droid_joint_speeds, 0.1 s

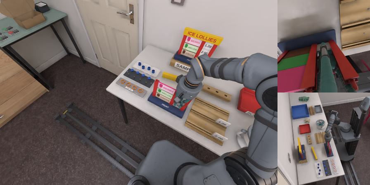R joints 37 -91 21 108 -16 60 7, 386 178 69, 0 0 -100, 51 -86 0, 19. Torso joints 649. Base. Camera -1 207 670, 46 29 -84, 54 -84 0

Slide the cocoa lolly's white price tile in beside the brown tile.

[-0.16, 0.15, -0.31, -0.17, -0.18, 0.58, -0.18, 0.85, 0.001, 0.000, 0.000, 0.00]
